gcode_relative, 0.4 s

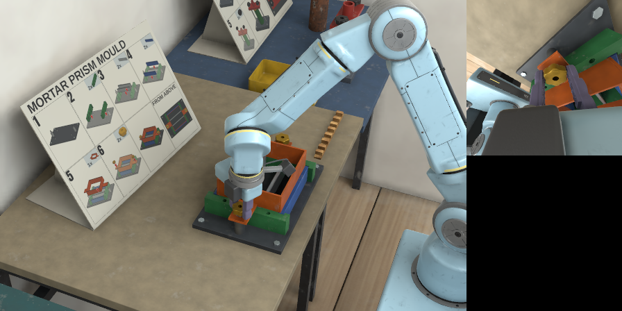R 480 117 880, 0 -1 -100, 87 -50 0, 32. Camera 102 1130 1893, 29 -72 -63, -92 -39 2

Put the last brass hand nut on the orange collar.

G91 G1 X11.1 Y7.4 Z-0.2 A0.0 B-0.1 C-48.4 S21.0
